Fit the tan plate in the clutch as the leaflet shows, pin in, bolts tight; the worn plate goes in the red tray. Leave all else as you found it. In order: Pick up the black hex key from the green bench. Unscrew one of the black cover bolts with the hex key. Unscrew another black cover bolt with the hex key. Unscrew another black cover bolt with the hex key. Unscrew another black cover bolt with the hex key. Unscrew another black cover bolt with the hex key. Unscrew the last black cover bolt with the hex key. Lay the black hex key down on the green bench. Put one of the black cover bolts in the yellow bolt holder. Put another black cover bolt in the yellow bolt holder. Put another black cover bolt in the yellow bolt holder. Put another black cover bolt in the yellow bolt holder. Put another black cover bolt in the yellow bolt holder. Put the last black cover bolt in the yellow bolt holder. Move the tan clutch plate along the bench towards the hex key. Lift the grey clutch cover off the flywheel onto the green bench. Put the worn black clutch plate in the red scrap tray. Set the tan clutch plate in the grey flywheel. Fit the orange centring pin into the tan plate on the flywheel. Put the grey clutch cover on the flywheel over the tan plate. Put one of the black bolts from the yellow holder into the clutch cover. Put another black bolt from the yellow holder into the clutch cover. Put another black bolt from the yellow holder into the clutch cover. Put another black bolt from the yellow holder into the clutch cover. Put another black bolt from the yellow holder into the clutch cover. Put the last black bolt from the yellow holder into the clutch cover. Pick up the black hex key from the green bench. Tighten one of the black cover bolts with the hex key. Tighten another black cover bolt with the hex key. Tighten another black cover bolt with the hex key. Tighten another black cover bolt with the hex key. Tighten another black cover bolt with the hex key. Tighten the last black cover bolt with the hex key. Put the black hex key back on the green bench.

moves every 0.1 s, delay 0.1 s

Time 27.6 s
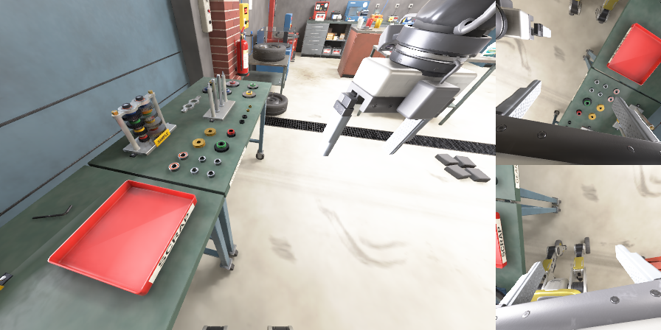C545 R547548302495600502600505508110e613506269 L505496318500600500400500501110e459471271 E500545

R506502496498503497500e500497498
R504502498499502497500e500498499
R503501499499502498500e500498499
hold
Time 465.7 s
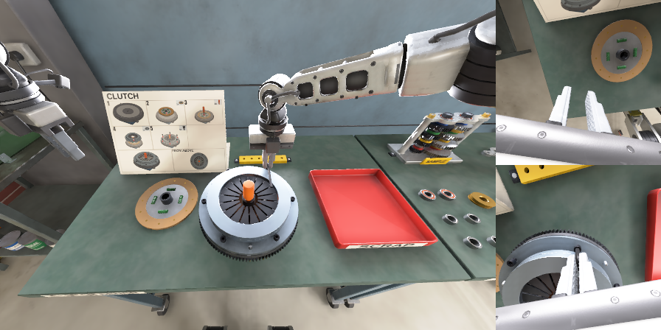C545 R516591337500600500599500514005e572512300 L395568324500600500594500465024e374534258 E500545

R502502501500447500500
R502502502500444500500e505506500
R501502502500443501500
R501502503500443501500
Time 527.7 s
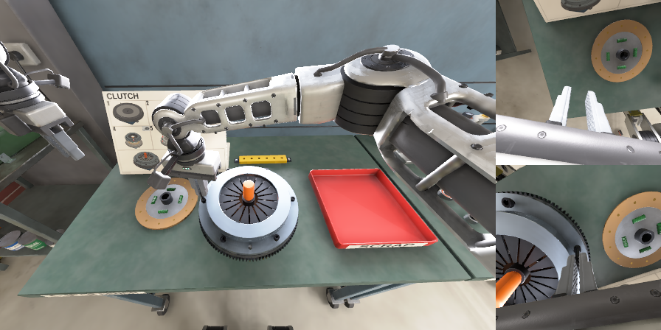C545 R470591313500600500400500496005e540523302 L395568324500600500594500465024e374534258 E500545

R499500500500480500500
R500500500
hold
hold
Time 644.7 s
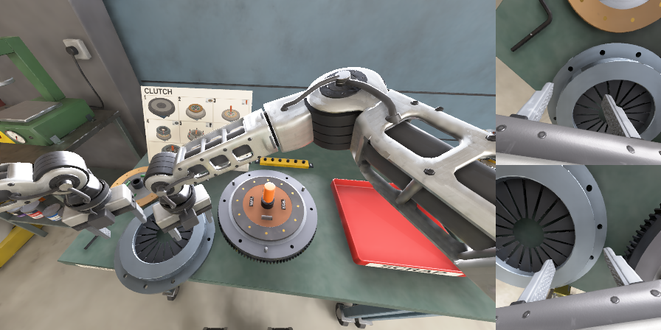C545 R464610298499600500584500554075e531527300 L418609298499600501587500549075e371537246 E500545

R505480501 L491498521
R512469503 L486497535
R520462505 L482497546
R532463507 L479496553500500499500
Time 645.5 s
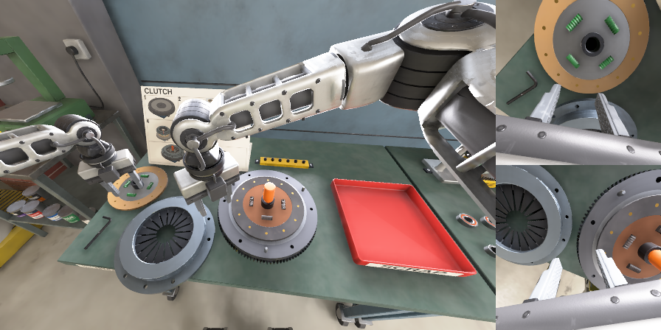C545 R483587302499600501584501554053e553512302 L405607330501600500587499549054e378541264 E500545

R550477511 L491506522e510503515
R547482510 L495505510
R543487509500500498500
R532495507
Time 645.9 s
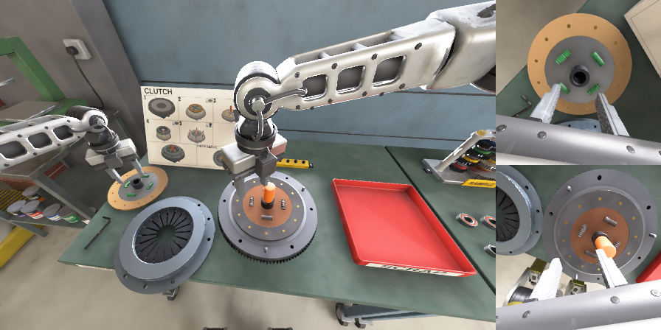C545 R507576307499600501584501554053e580507296 L401608341501600500587500549054e383542272 E500545

R520502504
R509503502
hold
R500500500500500500500
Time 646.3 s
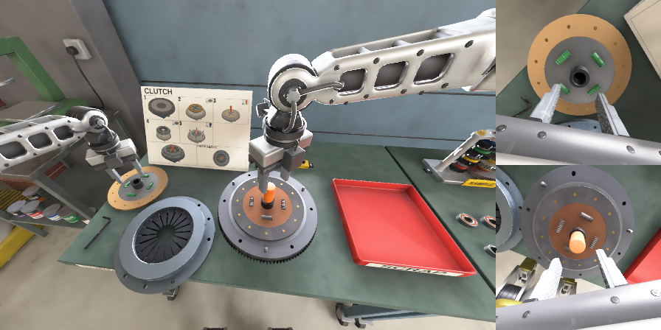C545 R515576308500600500584500554053e584508294 L401608341500600500587500549054e383542272 E500545

hold
R499501501
R497507505
R495513508
R495519506
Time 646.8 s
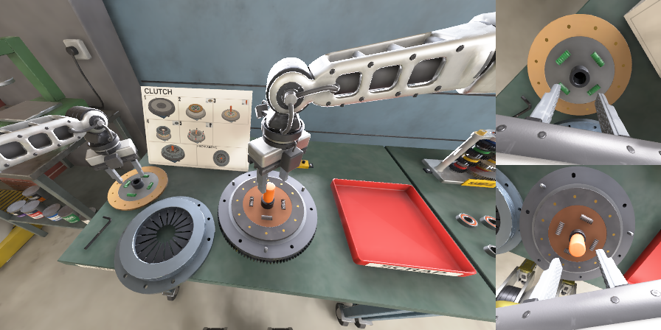C545 R514578310500600500584500554053e584509295 L401608341500600500587500549054e383542272 E500545

R497522503
R499523501
R500523501
R500523500e498508503
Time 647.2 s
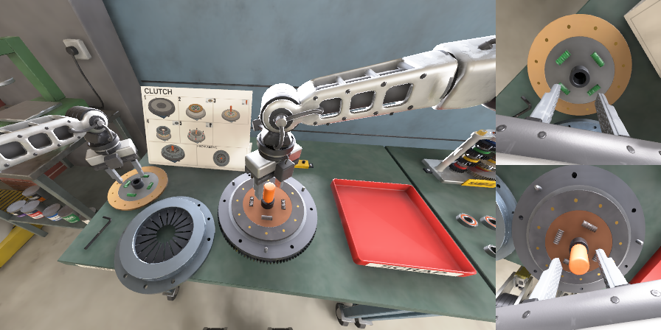C545 R513588311500600500584500554053e581513297 L401608341500600500587500549054e383542272 E500545

R500522500
R500519500
R500516500
R500509500
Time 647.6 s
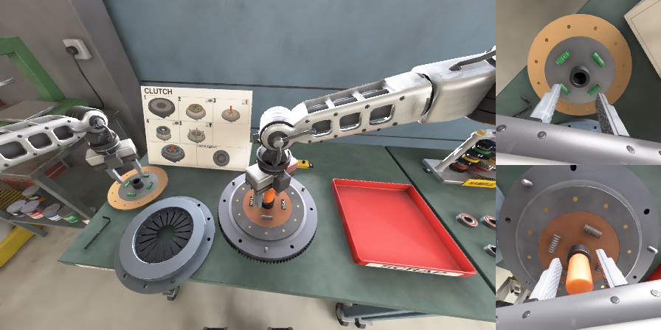C545 R513598311500600500584500554053e580518299 L401608341500600500587500549054e383542272 E500545

R500503500
hold
hold
R500500500499500500460
R500500500499500500460
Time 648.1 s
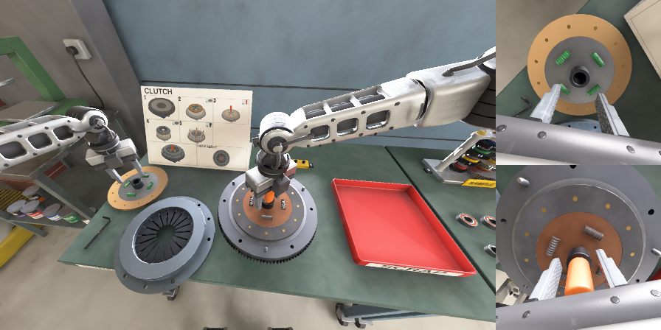C545 R513599311500600500584500554039e580519299 L401608341500600500587500549054e383542272 E500545

R500500500500500500461
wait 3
R500495500
R500487500
R501476500
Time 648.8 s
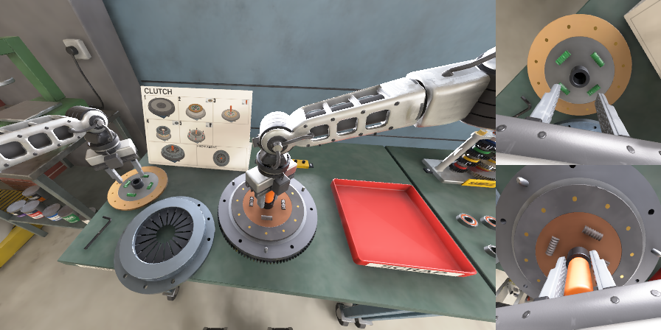C545 R514598311500600499584500554035e580518299 L401608341500600500587500549054e383542272 E500545

R505467500
R519467500
R539479500
R553491499e547498473
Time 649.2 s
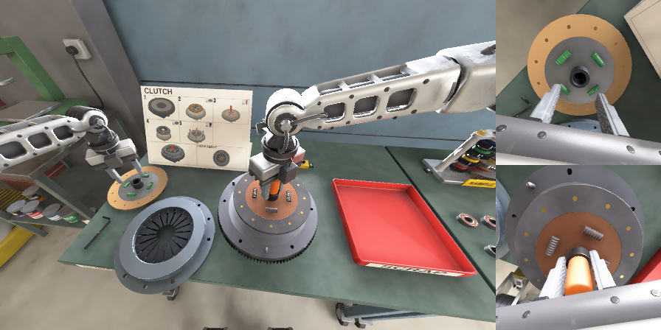C545 R517587311500600500584500554035e585513296 L401608341500600500587500549054e383542272 E500545

R557496499e547500468
R555497499500500500500e544504465
R555499499e540507463
R556501499
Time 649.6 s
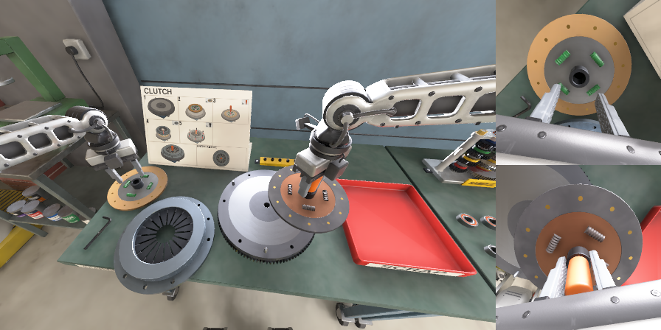C545 R544586310500600500584500554035e610515278 L401608341500600500587500549054e383542272 E500545

R555504499
R554507499
R554510500
R554513500
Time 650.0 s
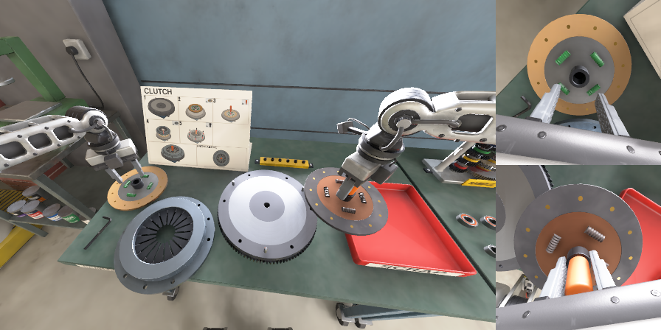C545 R569589310500600500584500554035e622522260 L401608341500600500587500549054e383542272 E500545

R552517499
R549519499
R546519500
R539517500
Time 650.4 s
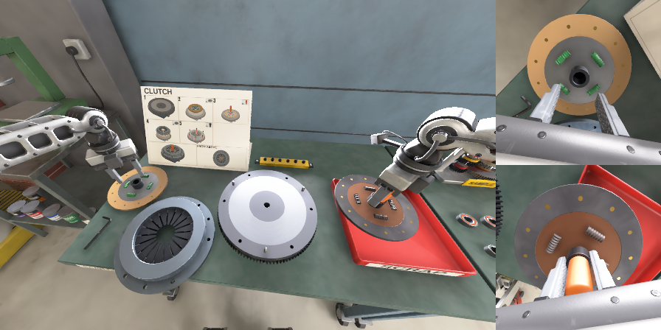C545 R591598309500600499584500554035e627528247 L401608341500600500587500549054e382542272 E500545

R527513500
R514507500
R504501500
hold
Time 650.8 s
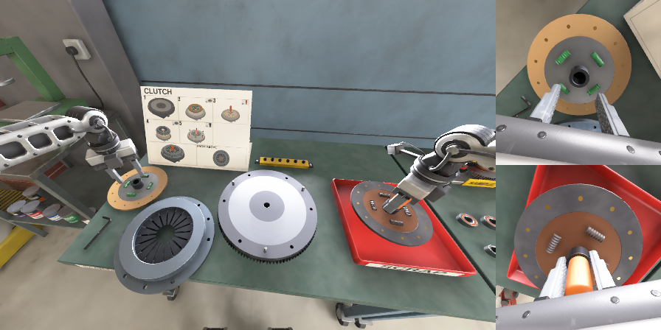C545 R602604309500600499584500554035e628530245 L401608341500600500587500549054e382542272 E500545

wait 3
R499496500
hold
R499496500
hold
R499497500
R501497500
R508499499
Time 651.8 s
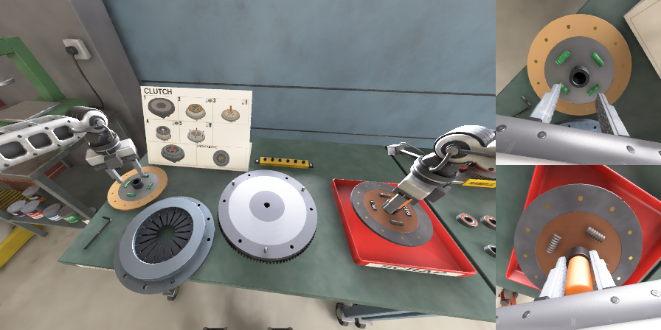C545 R601604309500600500584500554035e628530245 L401608341500600500587500549054e382542272 E500545

R515502498
R514510498
R510517499
R504518500
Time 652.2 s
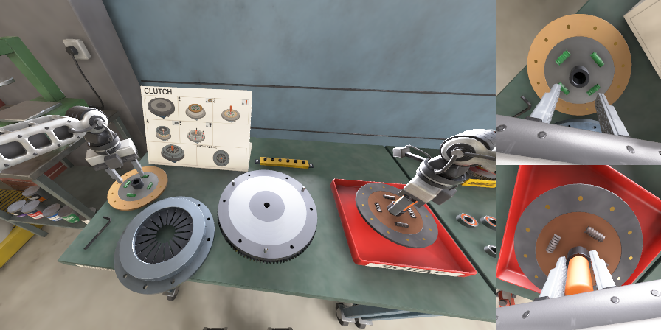C545 R607608308500600500584500554035e628531244 L401608341500600500587500549054e382542272 E500545

R501515500
R499511500
R499508499
R499506500
